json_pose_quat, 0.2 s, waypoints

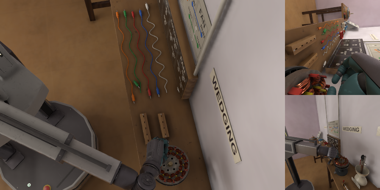R 627 341 147, 35 61 -71, -83 55 5, 0, tips 18 37 104, 19 59 104, 7 36 86, -9 32 79, -18 32 70. Base. Camera 694 116 1342, -22 27 -94, 77 64 0
{"arm": {"position": [0.627, 0.341, 0.147], "rotation": [0.322, -0.430, 0.818, 0.203], "gripper": 0.000, "thumb": [0.018, 0.037, 0.104], "index": [0.019, 0.059, 0.104], "middle": [0.007, 0.036, 0.086], "ring": [-0.009, 0.032, 0.079], "little": [-0.018, 0.032, 0.070]}, "base": [0.000, 0.000, 0.000]}

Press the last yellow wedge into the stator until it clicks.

{"arm": {"position": [0.628, 0.341, 0.140], "rotation": [0.321, -0.429, 0.820, 0.201], "middle": [0.006, 0.036, 0.086], "ring": [-0.009, 0.031, 0.078], "little": [-0.018, 0.032, 0.071]}}
